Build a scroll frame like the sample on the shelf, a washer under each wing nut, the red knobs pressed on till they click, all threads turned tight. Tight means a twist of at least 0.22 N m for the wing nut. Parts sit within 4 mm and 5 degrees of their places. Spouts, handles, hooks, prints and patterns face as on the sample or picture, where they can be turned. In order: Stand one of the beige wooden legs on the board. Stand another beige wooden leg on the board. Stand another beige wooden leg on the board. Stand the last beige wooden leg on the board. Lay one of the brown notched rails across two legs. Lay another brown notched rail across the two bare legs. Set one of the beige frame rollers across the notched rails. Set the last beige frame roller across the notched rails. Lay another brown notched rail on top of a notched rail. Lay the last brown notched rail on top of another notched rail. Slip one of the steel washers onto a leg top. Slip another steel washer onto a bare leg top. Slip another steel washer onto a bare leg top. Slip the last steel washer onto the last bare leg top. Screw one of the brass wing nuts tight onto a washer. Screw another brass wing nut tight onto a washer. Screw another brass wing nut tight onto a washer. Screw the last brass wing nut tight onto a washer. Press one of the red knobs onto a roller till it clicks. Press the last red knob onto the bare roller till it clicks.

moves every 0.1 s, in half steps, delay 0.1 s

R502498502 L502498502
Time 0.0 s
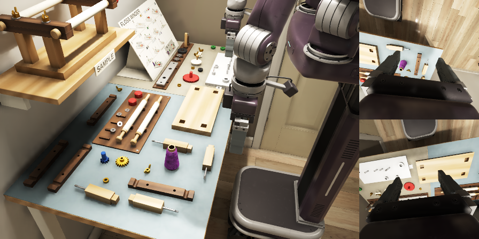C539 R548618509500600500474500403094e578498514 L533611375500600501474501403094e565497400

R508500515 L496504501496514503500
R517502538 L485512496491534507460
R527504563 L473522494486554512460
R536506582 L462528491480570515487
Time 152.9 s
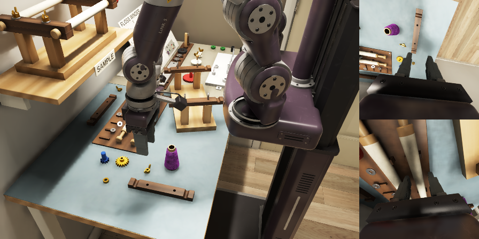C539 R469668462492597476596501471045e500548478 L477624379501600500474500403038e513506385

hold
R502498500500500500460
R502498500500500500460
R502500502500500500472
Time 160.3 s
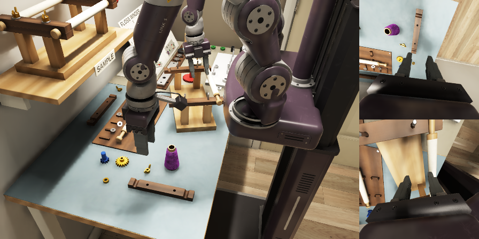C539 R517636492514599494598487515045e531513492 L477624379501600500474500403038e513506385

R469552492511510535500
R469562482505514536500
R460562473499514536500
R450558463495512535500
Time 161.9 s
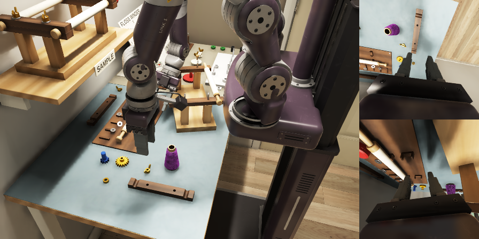C539 R473657465465577447592518465045e503544494 L477624379501600500474500403038e513506385

R430492494472492488500
R432494508480490487500
R442498520488492488500
R455500527494496489500
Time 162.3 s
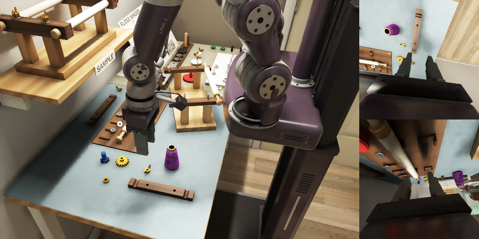C539 R461656465475571434595505469045e499549498 L477624379501600500474500403038e513506385

R475500520499498494500
hold
hold
hold
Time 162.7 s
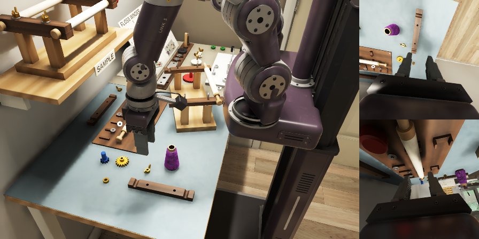C539 R456656468479571433596501470045e497553500 L477624379501600500474500403038e513506385

hold
R499522492
R498544484
R499548482
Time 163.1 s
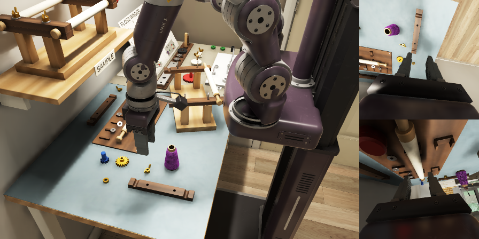C539 R455659467479571433596501470045e497554500 L477624379501600500474500403038e513506385

R498536484
R499520490
R502506498
hold
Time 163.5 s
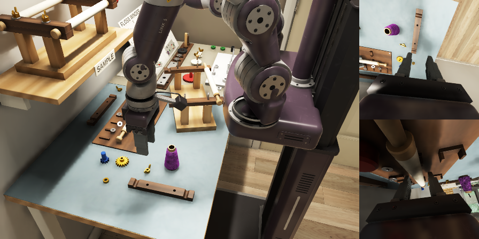C539 R455666464478571433596501470045e495562498 L477624379501600500474500403038e513506385

hold
hold
R502498500500500500460
R502498500500500500460
R502498502500500500472
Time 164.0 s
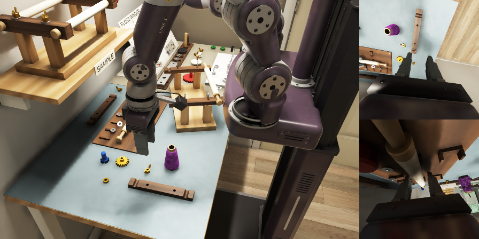C539 R455666464478571433595501470027e495562498 L477624379501600500474500403038e513506385

hold
hold
hold
R502472500
R504444499500498502500
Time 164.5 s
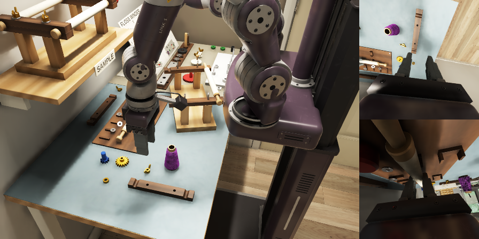C539 R455666464478571433595501470021e495562498 L477624379501600500474500403038e513506385

R515420504501490506500
R526408512501484508500
R540402523503480508500
R549406529503480508500
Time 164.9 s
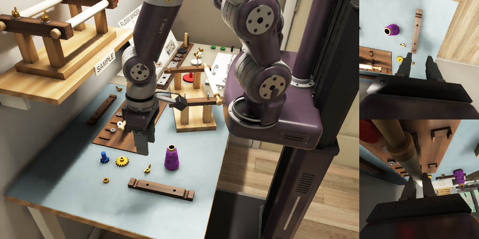C539 R457651466479571432597505475021e499549499 L477624379501600500474500403038e513506385

R558416538503480508500
R565424543503478506500
R574438550502478502500
R582456551504478499500
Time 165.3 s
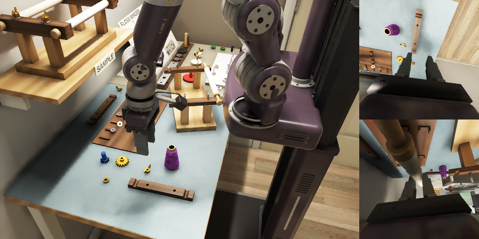C539 R469634473485572432599511489021e509532503 L477624379501600500474500403038e513506385

R589484544501476492500
R589510532498476486500
R569532516496482484500
R543540504496488486500
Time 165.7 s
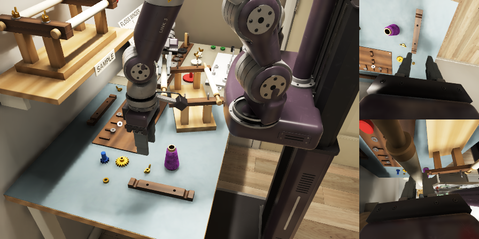C539 R486630482498573431600507505021e516527508 L477624379501600500474500403038e513506385

R520526499
hold
R506498499
R504498499
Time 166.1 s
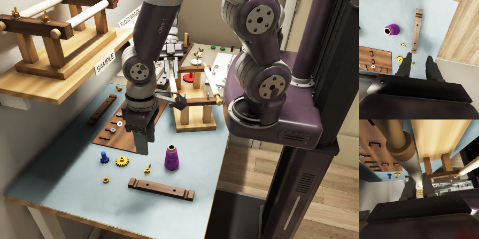C539 R491636482507571430600501510021e513531511 L477624379501600500474500403038e513506385

hold
R500504502
R500508500
R502510500
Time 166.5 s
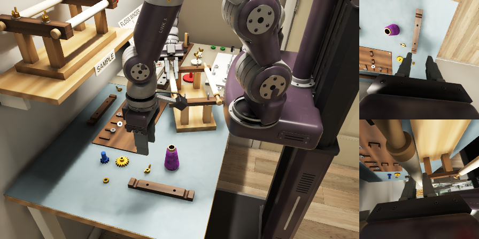C539 R492636482506571430600501510021e513532511 L477624379501600500474500403038e513506385

R502508500
R502508502
R502508500
R502510500
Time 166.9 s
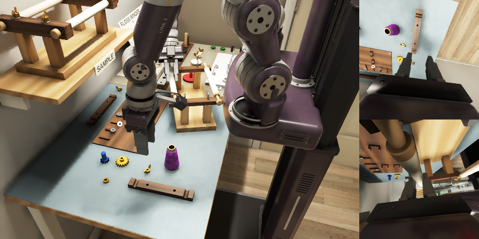C539 R491638482506571430600501510021e512534511 L477624379501600500474500403038e513506385

R502510500
R502510500498500500500
R502508500
hold
